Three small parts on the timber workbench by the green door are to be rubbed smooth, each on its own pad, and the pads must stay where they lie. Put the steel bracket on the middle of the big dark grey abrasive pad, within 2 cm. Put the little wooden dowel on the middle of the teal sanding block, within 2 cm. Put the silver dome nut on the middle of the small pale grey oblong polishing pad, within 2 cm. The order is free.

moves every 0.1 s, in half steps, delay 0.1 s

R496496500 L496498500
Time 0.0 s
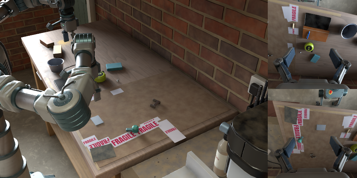C534 R455665485501600500440500580096e454622406 L422656575500600500441500581096e354612617

B501503500
B505512500
B510523500
B515535500
R491494517 B518544499
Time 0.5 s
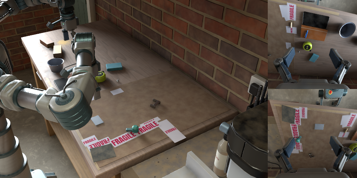C534 R454665490500600501440499580096e453622411 L421656579499600501441499581096e352612622

B521551499
B524556500
B525558500
B525557500
L504496491 B525556500
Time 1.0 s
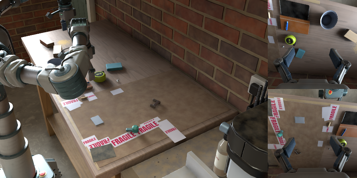C534 R445664524501600500440501580096e446622442 L412656614500600499441501581096e344613653

B523552499
B519545499
B516537500
B512528501
B507517500
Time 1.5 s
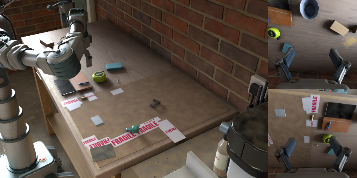C534 R439664551501600500440501580096e438623468 L406656640500600499441501581096e340612680

hold
hold
hold
hold
hold
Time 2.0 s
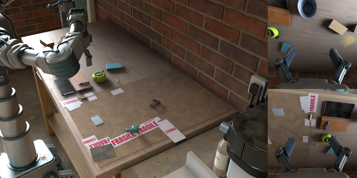C534 R439665551500600500440500580096e437623471 L406656641500600500441500581096e340612683

hold
hold
hold
hold
hold
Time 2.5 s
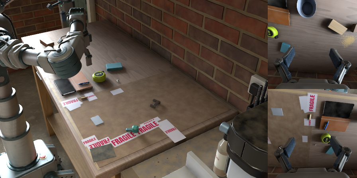C534 R439665553501600500440500580096e437622473 L405656642500600500441500581096e338612685

R496522493500506500460 B500500500
R491548489500510500460
R486572485500516500460
R485584483500520500500
R486588480500520500500
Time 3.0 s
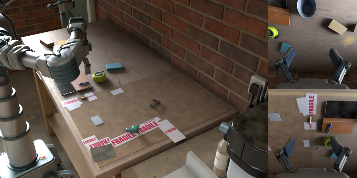C534 R437677550500600500448500585096e436626470 L406656642500600500441500581096e338612684

R487582482500518500500
R488566484500514500460
R489546490502510499460
R492522495502506499471
hold
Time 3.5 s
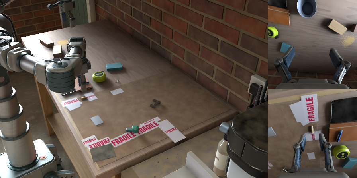C534 R435695546500600500459500591038e433633466 L406656642500600500441500581096e338612684

hold
hold
R498496501
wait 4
R496494500
hold
R496494500
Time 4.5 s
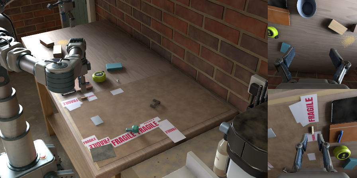C534 R435696546500600500460500592029e433633466 L406656642500600500441500581096e338612684

hold
hold
hold
R498524501
R498550501499500498500
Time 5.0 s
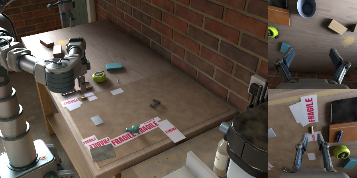C534 R435696546500600501460499592029e433633466 L406656642500600500441500581096e338612684

R498556501e511508514
R498548501
R498536501
R497524499500498500500
R497510499
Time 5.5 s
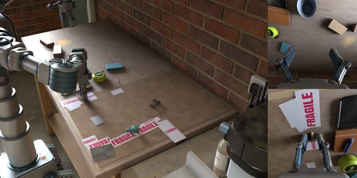C534 R435709546500600500460500592029e435636468 L406656642500600500441500581096e338612684

hold
hold
L498498501
R497500499500500500490
R497500499500500500490
R497500499498500501490
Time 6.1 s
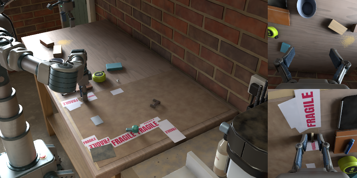C534 R435710546501600500459500591029e435636468 L406656642500600500441500581096e338612684

R497500499498500501480
hold
hold
hold
hold
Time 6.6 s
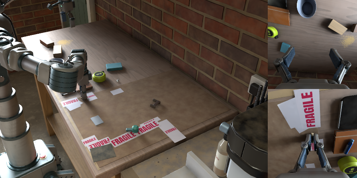C534 R435710546500600500459500591006e435636468 L406656642500600500441500581096e338612684

R497496499
R497488499
R497478499
R497460499
R497450499
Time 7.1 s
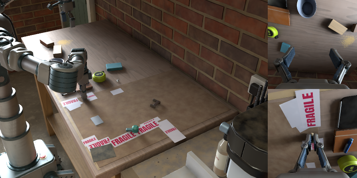C534 R435709546500600500459500591006e435636468 L406656642500600500441500581096e338612684

R496462500
hold
hold
R498498501
R499494503
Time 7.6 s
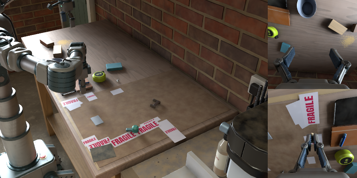C534 R435702546500600500459500591006e434634467 L406656642500600500441500581096e338612684

R504476514
R509456527
R520444549
R530446570e541468569
R537462585
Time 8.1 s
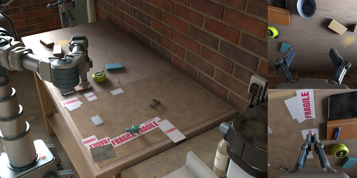C534 R437696550500600500459500591006e438632472 L406656642500600500441500581096e338612685

R541478592
R541490592
R542494594
R541498592
R542498594
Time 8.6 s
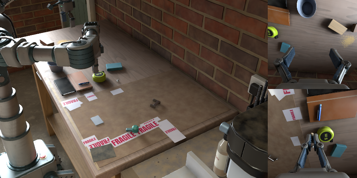C534 R449689577499600499459501591006e448627497 L406656642500600500441500581096e338612684

R545498595e512494595
R543498593
R542498594502500496500
R541504592
R539520586
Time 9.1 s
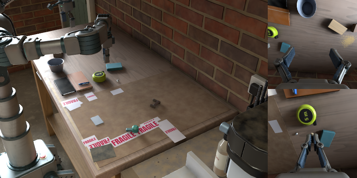C534 R461689603499600499460500591006e451626523 L406656642500600500441500581096e338612684

R535534575
R523540551
R514536527
R505522509
hold
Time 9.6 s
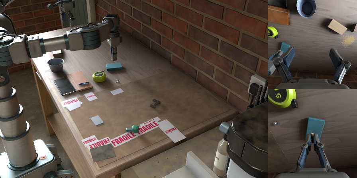C534 R468697620500600500460500591006e448632542 L406656642500600500441500581096e338612684

hold
hold
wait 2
R498498497
hold
hold
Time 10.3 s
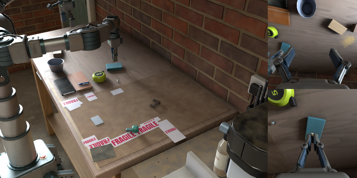C534 R469698620500600500459500591006e448632542 L406656642500600500441500581096e338612684

hold
R493520504
R487540510
R489540509
R497528502
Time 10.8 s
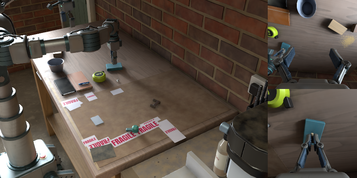C534 R468703621500600500459500591006e448635544 L405656642500600500441500581096e338612684

R499514498
R498504497500500500511
R498502497
R497500499
R497500499
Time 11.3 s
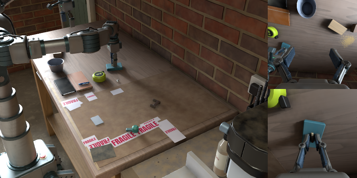C534 R467706622500600500460500591016e448637545 L405656642500600500441500581096e338612684

hold
hold
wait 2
R498476497500500500517
R499454494
R502434480501504502500
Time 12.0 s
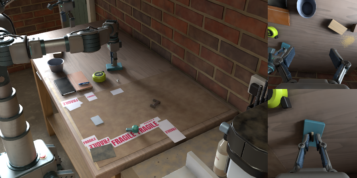C534 R467705622500600500460500591018e448636544 L406656642500600500441500581096e338612684

R503430459501508502500
R508444435500510500500e513466439
R511470417500510500500
R515488407500512500500
R516502405498512501500
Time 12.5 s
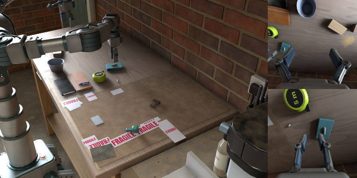C534 R470691607501600501467499594034e451628530 L405656642500600499441500581096e338612684

R515514412499510503500
R511522424499510503500
R506526443498508501500
R503524466500506500500
R501514486
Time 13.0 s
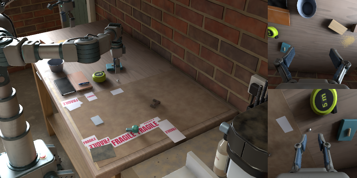C534 R474697587500600501475499597034e451630510 L406656642500600500441500581096e338612684

hold
hold
hold
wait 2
R497496502
hold
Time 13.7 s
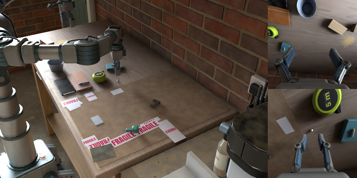C534 R475698586499600501476499597034e451631509 L406656642500600500441500581096e338612685

R497496502
hold
hold
R498520497499500498500
R499542494
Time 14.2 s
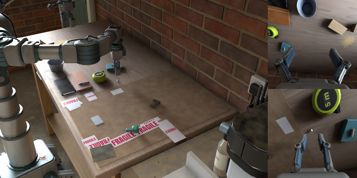C534 R474698586499600501476499597034e451631509 L406656642500600500441500581096e338612684

R499546494
R499538498499500498500
R497532499
R497522499
R497510499
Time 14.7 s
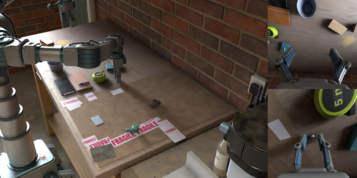C534 R475710585500600500476500597034e451636510 L406656642500600500441500581096e338612684

R497500499500500500500
R497498499500500500466
hold
hold
hold
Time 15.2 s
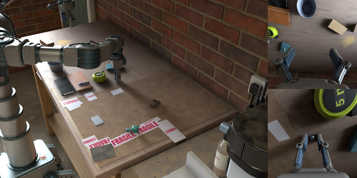C534 R475711585500600500476500597026e451636510 L406656642500600500441500581096e338612684

hold
hold
R498496501
R498488501
R498476501
R496458500e501478506
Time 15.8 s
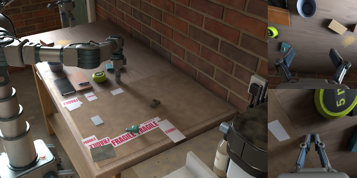C534 R475710585500600500476500597011e451636510 L406656642500600500441500581096e338612684

R496450500
R496462500
hold
hold
hold
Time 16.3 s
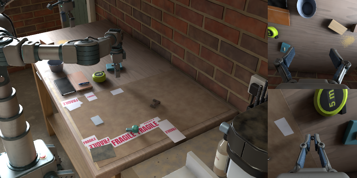C534 R475702585500600500476500597011e451632509 L406656642500600500441500581096e338612684

hold
R495474487500510500500
R491452473500520500500
R484442454500526500500
R479446433498532501500
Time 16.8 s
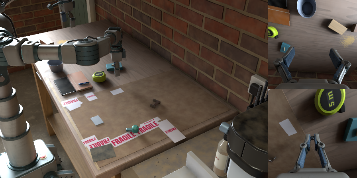C534 R474698582500600500483500599011e450630505 L406656642500600500441500581096e338612684

R477460418498536501500
R476476412498536501500
R474488409498534501500
R473494407498536501500
R474498409498536501500
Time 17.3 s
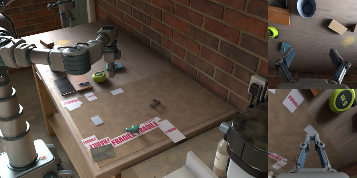C534 R469689560501600500515500599011e444628483 L406656642500600500441500581096e338612684

R474498409500536500500
R474496409500536500500
R474496409498534501500
R473498407498536501500
R474498409498536501500
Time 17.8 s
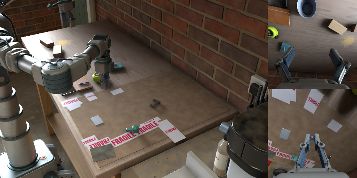C534 R463689535501600500547500588011e429633461 L406656642500600500441500581096e338612685

R474502409498536501500
R476510412500536500500
R478528420500534500500e433522458
R480544435498532501500e448522471
R485546455498526501500
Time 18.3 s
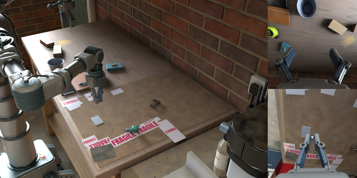C534 R457692510501600500574499567011e410638445 L406656642500600500441500581096e338613685

R492536475500518500500
R494520490500510500500
hold
hold
hold
